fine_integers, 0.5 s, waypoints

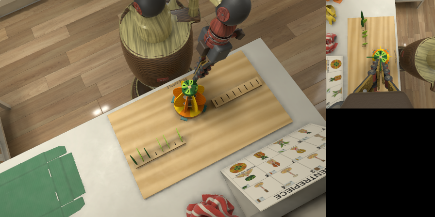R 398 133 273, 9 -26 -96, -94 -33 0, 2. Camera 780 29 1028, -34 -4 -94, 12 99 -8
39782,13326,27341,24117,-17129,3333,169

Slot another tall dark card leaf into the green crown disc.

39734,13322,25720,24140,-17131,3342,1
